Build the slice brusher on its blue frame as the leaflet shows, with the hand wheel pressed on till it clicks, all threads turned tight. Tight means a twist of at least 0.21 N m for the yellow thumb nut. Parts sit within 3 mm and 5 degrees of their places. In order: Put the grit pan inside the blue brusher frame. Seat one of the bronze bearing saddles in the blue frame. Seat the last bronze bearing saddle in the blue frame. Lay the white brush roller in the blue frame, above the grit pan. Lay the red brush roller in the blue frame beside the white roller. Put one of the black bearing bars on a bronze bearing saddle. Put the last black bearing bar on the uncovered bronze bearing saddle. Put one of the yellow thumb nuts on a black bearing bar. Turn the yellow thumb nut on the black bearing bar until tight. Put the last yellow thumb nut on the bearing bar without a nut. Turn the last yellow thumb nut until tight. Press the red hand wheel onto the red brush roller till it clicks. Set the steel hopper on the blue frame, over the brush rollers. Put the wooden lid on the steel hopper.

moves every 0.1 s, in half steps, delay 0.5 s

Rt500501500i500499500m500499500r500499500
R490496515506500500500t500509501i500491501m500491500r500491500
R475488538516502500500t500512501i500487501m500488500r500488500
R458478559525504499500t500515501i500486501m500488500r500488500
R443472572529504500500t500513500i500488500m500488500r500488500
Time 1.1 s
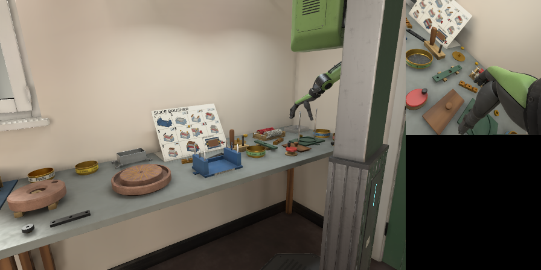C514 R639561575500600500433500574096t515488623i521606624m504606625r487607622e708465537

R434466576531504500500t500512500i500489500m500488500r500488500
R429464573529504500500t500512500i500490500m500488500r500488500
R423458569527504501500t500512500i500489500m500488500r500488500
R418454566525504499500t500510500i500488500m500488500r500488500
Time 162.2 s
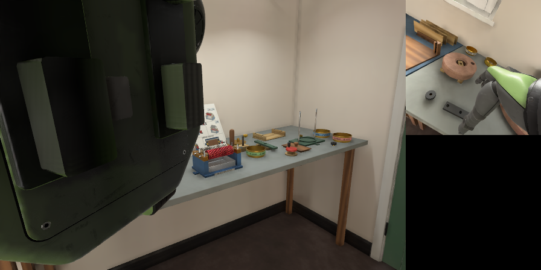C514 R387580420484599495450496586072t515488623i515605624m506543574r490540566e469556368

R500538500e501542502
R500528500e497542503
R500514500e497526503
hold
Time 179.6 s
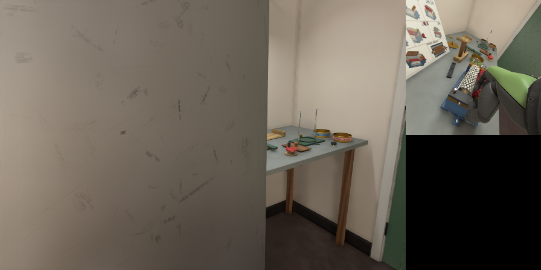C514 R493575504494599516588497548017t517524606i517569608m506543574r490540566e501543416

R447472512501468496500
R461478509503476497500
R476488504502486499500
hold
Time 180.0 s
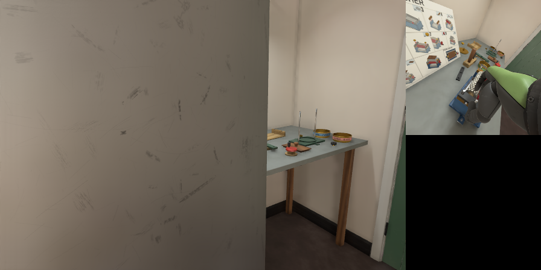C514 R483568506493599514576496565017t517524606i517569608m506543574r490540566e497541417

R498500501500500500500
hold
hold
B500500503
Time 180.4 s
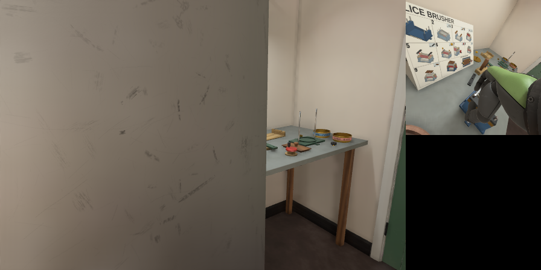C514 R475564508493599514564493577017t517524606i517569608m506543574r490540566e494541418

B500500509
B500500517
B500500524
R498500499 B500500531
R498500499 B500500537
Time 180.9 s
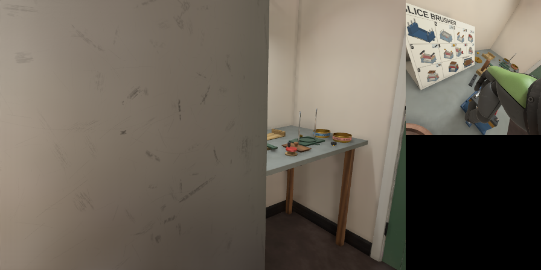C514 R474563508493599514563493578017t517524606i517569608m506543574r490540566e493541418

B500500543
B500500549
R498498499 B500500555
B500500560
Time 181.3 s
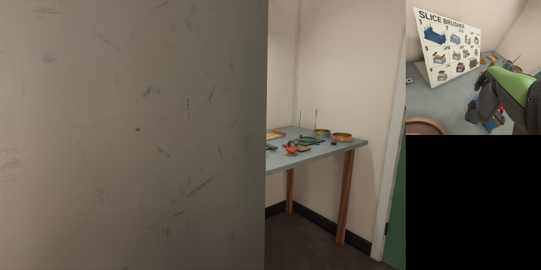C514 R462564508492599514558494581017t517524606i517569608m506543574r490540566e486541419

R498498499500498500500 B500500565
R498500501 B500500570
B499500574
B499500577
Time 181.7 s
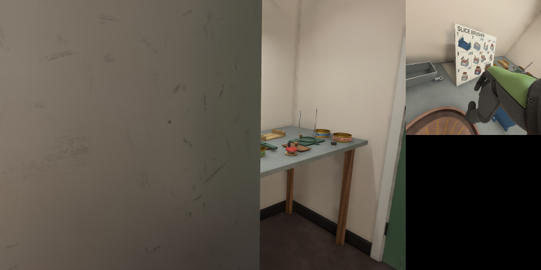C514 R438564506490599512548494587017t517524606i517569608m506543574r490540566e475541421

R499498498 B500500581
B500500584
B500500586
R499500498 B500500587
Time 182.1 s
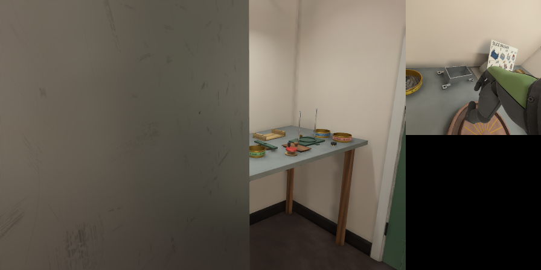C514 R399564497488599510530494595017t517524606i517569608m506543574r490540566e453541420

B500500588
B500500590
B500500590
B500500590
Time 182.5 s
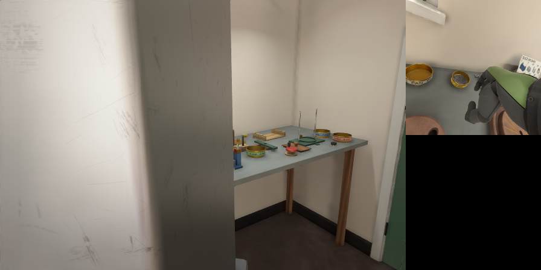C514 R355564476486599507507494600017t517524606i517569608m506543574r490540566e426541414

B499500588
B499500586
B500500584
B500500581
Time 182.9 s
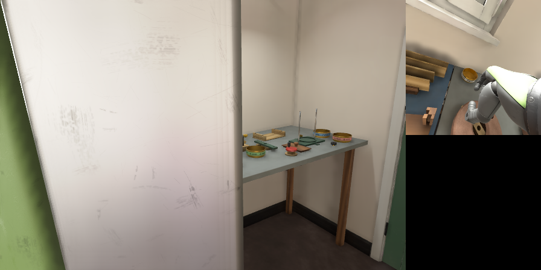C514 R315564442485599503481494598017t517524606i517569608m506543574r490540566e399541400

B500500578
B500500574
B500500570
B500500565
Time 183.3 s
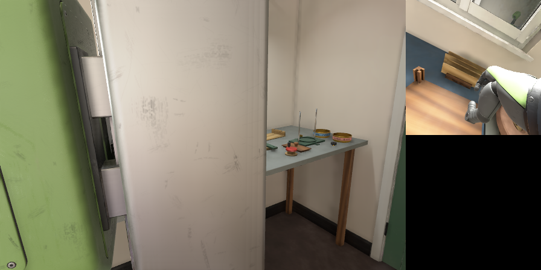C514 R285564400484599500457494590017t517524606i517569608m506543574r490540566e377541380

B500500561
R501500502 B500500555
B500500550
B500500543
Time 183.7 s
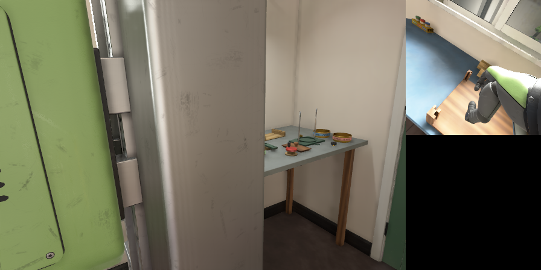C514 R268564357485599496438494579017t517524606i517569608m506543574r490540566e362541358

B500500537
B499500531
B500500524
R501498502 B500500517
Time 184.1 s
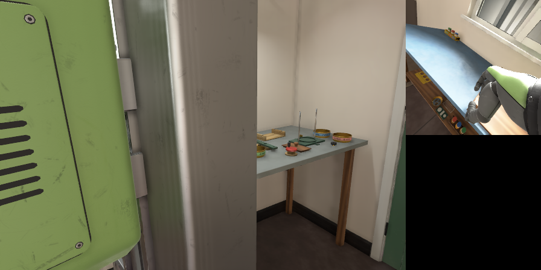C514 R261564320486599494425493566017t517524606i517569608m506543574r490540566e352541335

R499498504500502500500 B500500510
R499500502
B497500500
B494500498
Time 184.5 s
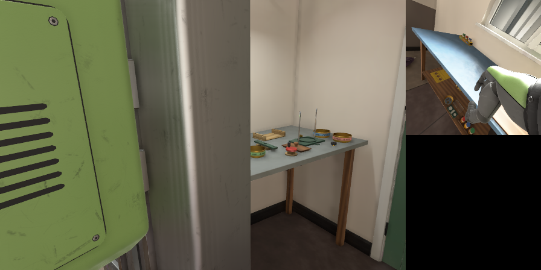C514 R261564302486599492420493559017t517524606i517569608m506543574r490540566e350541326

B489500498
B485501497
B481501497
B477501497
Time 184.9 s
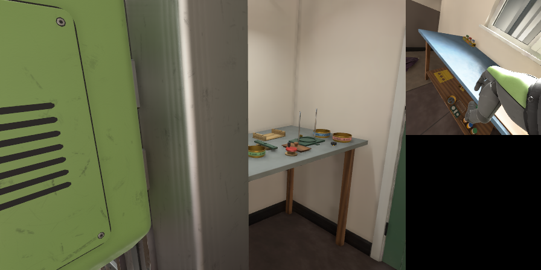C514 R261564297487599492419494558017t517524606i517569608m506543574r490540566e350541322

B472500498
B468500497
B465500495
B462501493
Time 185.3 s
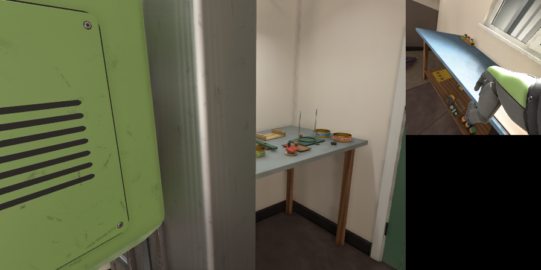C514 R264564303487599492419494558017t517524606i517569608m506543574r490540566e352541326

B458501493
B454501493
B450500494
B447501492
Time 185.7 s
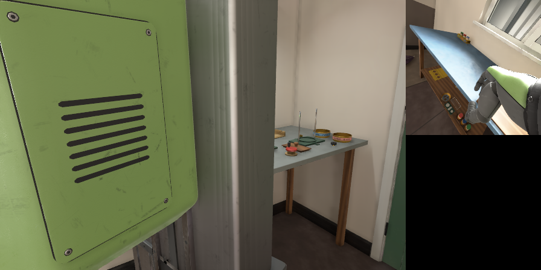C514 R272564314486599492420494559017t517524606i517569608m506543574r490540566e360541335

B444501491
B441501489
B438501491
B436501490
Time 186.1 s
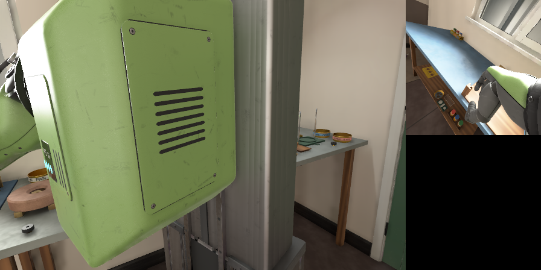C514 R284564332486599493421494561017t517524606i517569608m506543574r490540566e372541350

B434501490
B431501490
B429501489
B427501489
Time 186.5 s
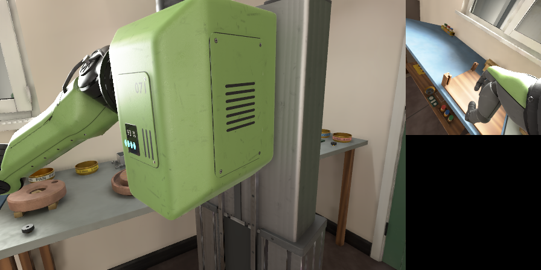C514 R304564357486599493423494564017t517524606i517569608m506543574r490540566e394541375

B426501488
B424501488
B423501488
B422501488
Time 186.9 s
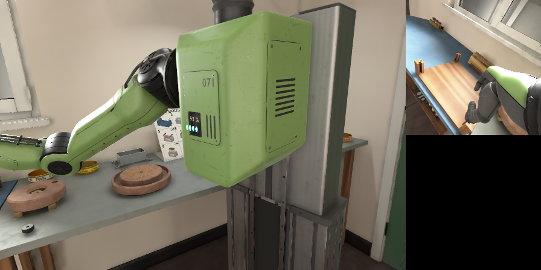C514 R322564380486599494425494566017t517524606i517569608m506543574r490540566e410541392

B421501487
B421500487
B420500487
B420501486
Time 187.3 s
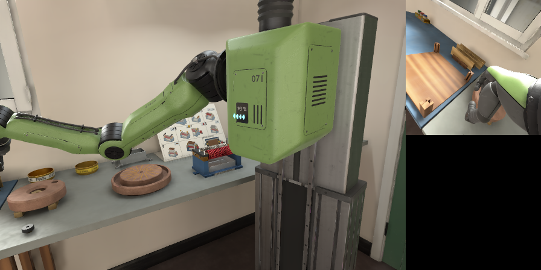C514 R350564412486599494428494569017t517524606i517569608m506543574r490540566e441541423

B420501485
B420501487
B421500488
B422501486
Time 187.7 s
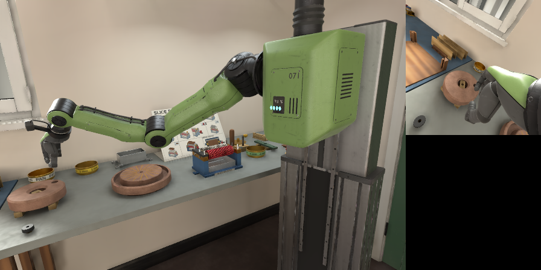C514 R373564436485599494430494571017t517524606i517569608m506543574r490540566e462541442

B423501485
B424501485
B425501488
B427501488
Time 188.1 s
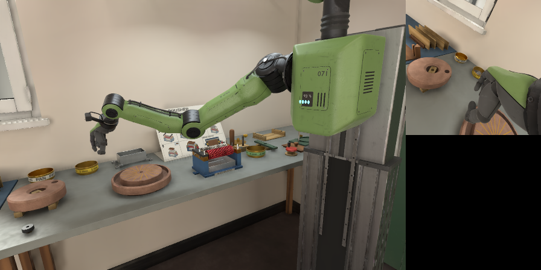C514 R405564467485599495433494574017t517524606i517569608m506543574r490540566e497541471

B428501488
B431501489
B433501488
B436501489
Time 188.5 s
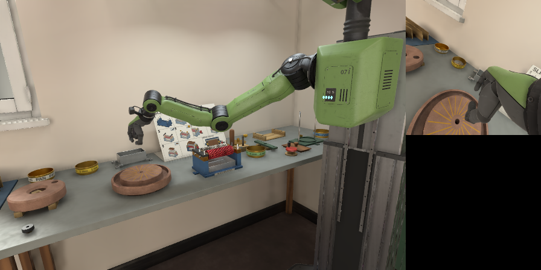C514 R429564490485599496436494577017t517524606i517569608m506543574r490540566e518541488

B438500490
B441500491
B444500490
B447501489
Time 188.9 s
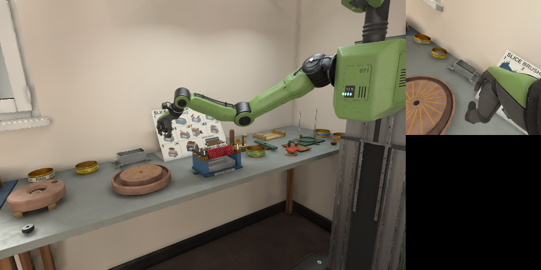C514 R456563513485599496439494579017t517524606i517569608m506543574r490540566e545541508

B450500490
B454500492
B457500493
B461500492
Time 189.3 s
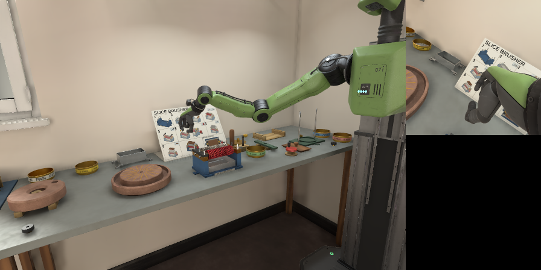C514 R480563531485599497441494581017t517524606i517569608m506543574r490540566e569541524

B464500493
B468500494
B472500495
B477500496
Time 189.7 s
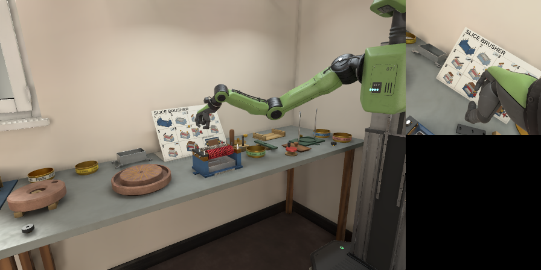C514 R499563546485599497443494582017t517524606i517569608m506543574r490540566e589541537

B481500496
B485500497
B489500497
B493500498
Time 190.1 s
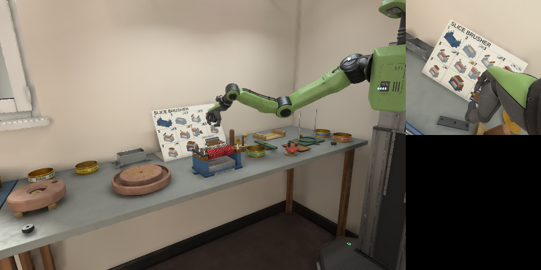C514 R513563556484599497445494583017t517524606i517569608m506543574r490540566e603541546

hold
hold
hold
R490528492500494500500t499496500i499504500
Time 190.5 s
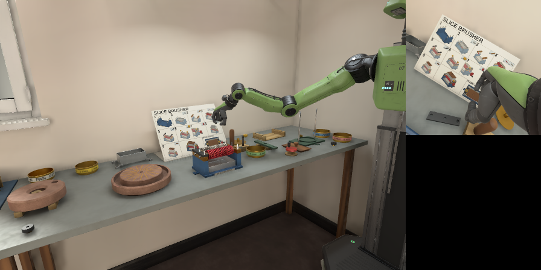C514 R521563561484599497445494584017t517524606i517569608m506543574r490540566e612541551

R482558486499488498500
R476586480498484499500t500497500
R477596475498484499500
R482598474498482501500
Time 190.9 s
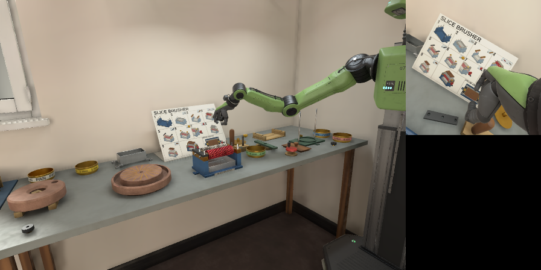C514 R522564562485599498446494584017t517524606i517569608m506543574r490540566e613541552

R489588474498484501500
R494570479498488501500
R496548485498492501500
R498526492
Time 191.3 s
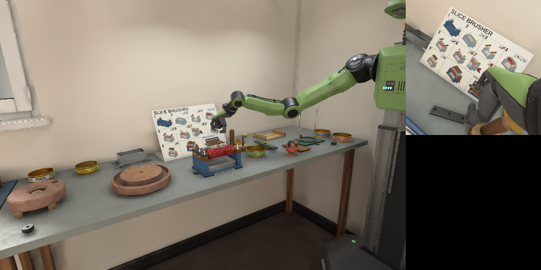C514 R517579558486599495438495578023t516521606i516573608m506543574r490540566e613544548

R499510496500498500500
hold
hold
R500500500
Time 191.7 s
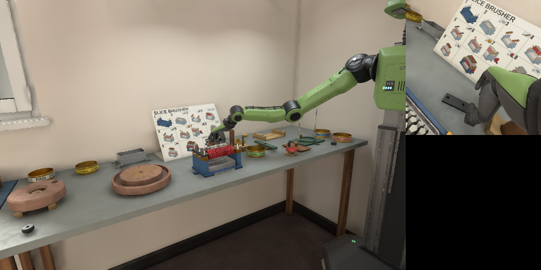C514 R516594554487599492431497572023t517521606i516573608m506543574r490540566e614547544

hold
R500504500
R499520498499498502500
R496540495497498505500
R499550496495498504500
R499546498495500504500
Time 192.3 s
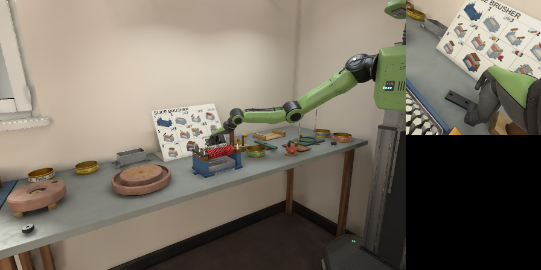C514 R516596554487599492430497571023t517521606i516573608m506543574r490540566e614547543

R500536500497500503500
R500526500497500503500
R500514500
hold
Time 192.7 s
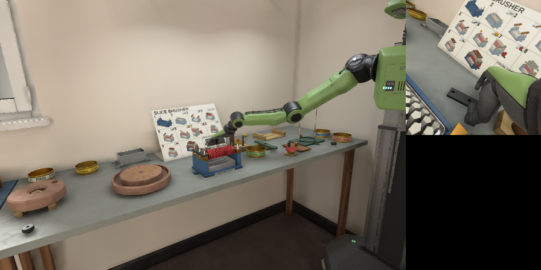C514 R515602553485598490429497570023t517521606i516573608m506543574r490540566e614548542

hold
hold
R502504499501500496500t501504501i501495500
R502504499500500494500
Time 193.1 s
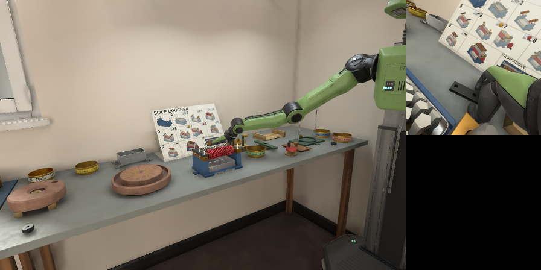C514 R515608553483598487429497571023t516521606i516573608m506543574r490540566e614548541

Rt501504501i501495500
Ri501495500
Rt500502500i500495500
Rt500503500i500495500
Rt501504500i500500499
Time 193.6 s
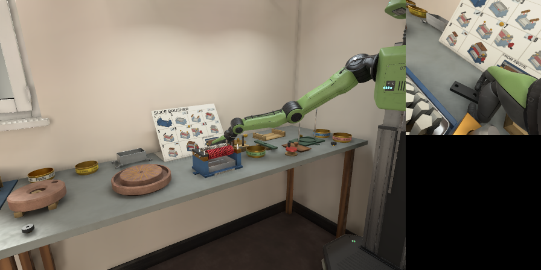C514 R515608552485598487429498570020t516522606i517571608m506543574r490540566e613547540

Rt501504500
Rt501504501i500502500
Rt499500500i500498500
Rt500502499i501495499m500500498r500501499
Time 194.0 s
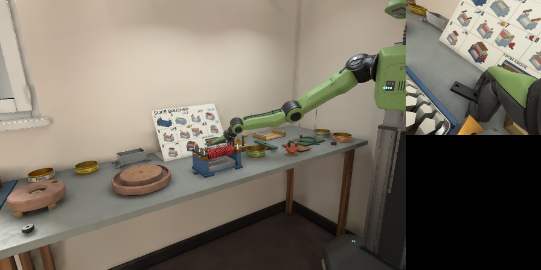C514 R515608552486598487429499571014t517525606i518565608m506543574r490540566e612546539

Rt500504498i501493497m500500497r500500497
Rt500505498m500500497
Rt500506499i500494498m500500497r500500497
Ri501494498m500500497r500500497
Rm500500497r500500497
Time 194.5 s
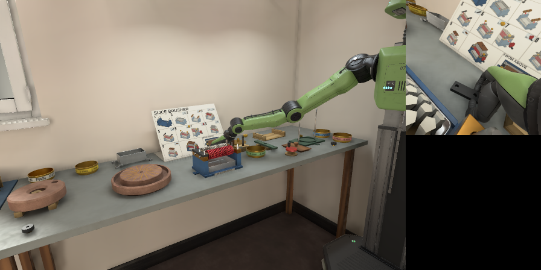C514 R515608552486598487429499571011t518528606i518566608m506543574r490540566e612546540

Rm500500497r500500497
hold
Ri501493497m500500497r500501497
hold
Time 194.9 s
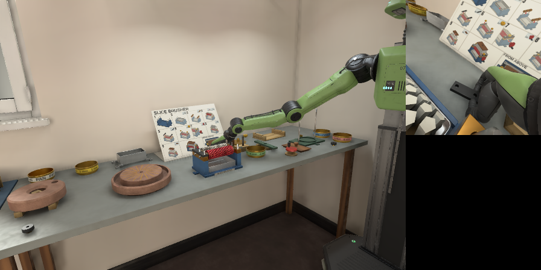C514 R515608552486598487429499571010t518529606i518564607m506543571r490540563e612546540

Rm500500497r500501498
R501500504
R501486504502502499500
R502464506504504499500m500502499r500502499
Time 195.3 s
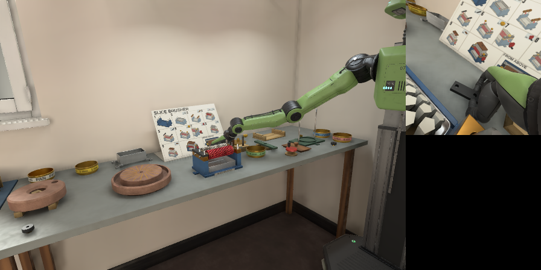C514 R515608552486598487429499571010t518529606i518564608m506543567r490540559e612546540

R497434503t500504498i501494498
R494410500504502501500
R493390498506502500500i501494497
R499378502504506499500t500505498i501493497
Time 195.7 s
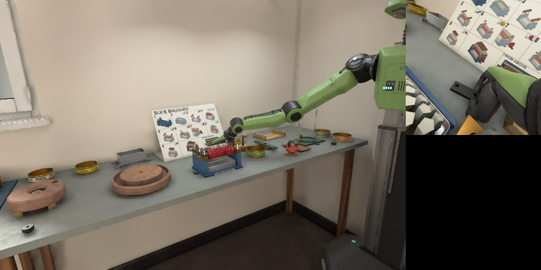C514 R515608553486598487429499571010t518529606i518564608m506543564r490541557e612546540

R515376517501518498500
R536386532497530497500
R555410549495546497500
R566434561494558500500
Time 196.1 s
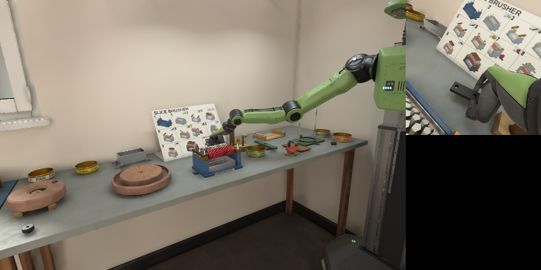C514 R514591553486599491431496572011t517529607i518564608m506545563r490543556e613546543

R569454562494560502500
R565464557497558503500
R556472545499548502500
R544478534501536502500
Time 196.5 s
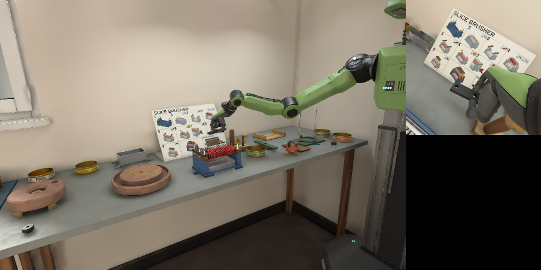C514 R519570558486599493443497582011t517529607i518564608m506545563r490543556e612542547

R526486520501520502500
R510496508500508500500
hold
hold
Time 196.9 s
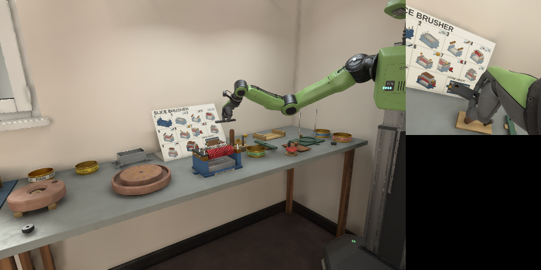C514 R532561570482598496480500598011t517529607i518564608m506545563r490543556e615540556

hold
R502498499 B502500502
B507500504
B514500507
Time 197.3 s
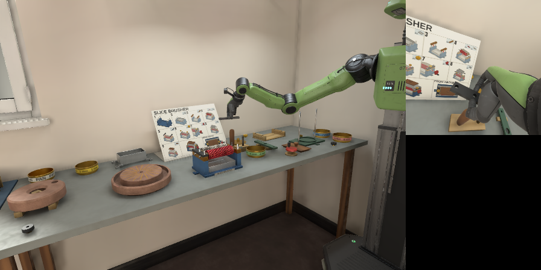C514 R536558573480598499493500600011t517529607i518564608m506545563r490543556e616539559

B520500510
B526500514
B531501517
B537501519
B542501521
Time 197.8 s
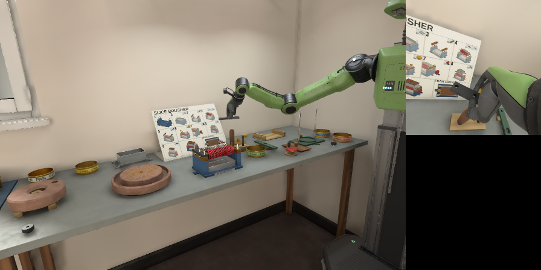C514 R535558572481598499492500600011t517529607i518564608m506545563r490543556e615539558

B547501522
B551501526
R499498496 B556501528
B560502530
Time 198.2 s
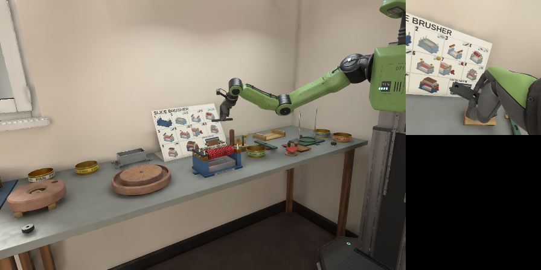C514 R521558558481598498488500599011t517529607i518564608m506545563r490543556e599539546

B564502533
B566502533
B569502534
R502498499 B572502536
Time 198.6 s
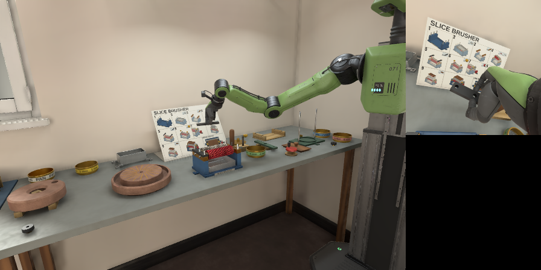C514 R502558539481598497482500598011t517529607i518564608m506545563r490543556e583539534

B574503538
B576503539
B577503539
B578503537
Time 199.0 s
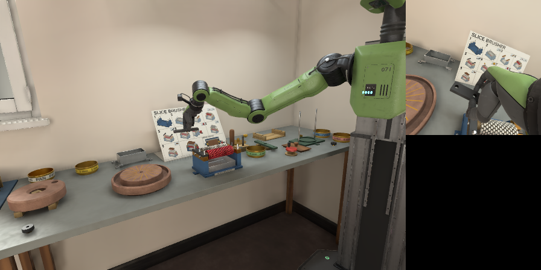C514 R476558506481598495473500596011t517529607i518564608m506545563r490543556e557539509

B578503539
B578503539
B577503538
B576503538
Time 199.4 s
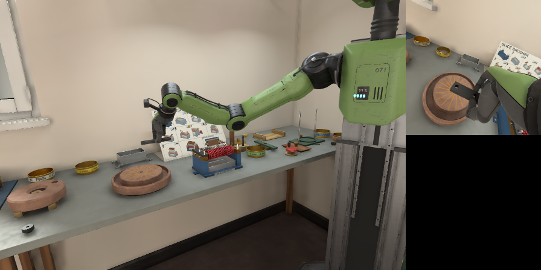C514 R446559459482598493461500592011t517529607i518564608m506545563r490543556e522539468

B574503537
B572503536
B570503534
B567502533
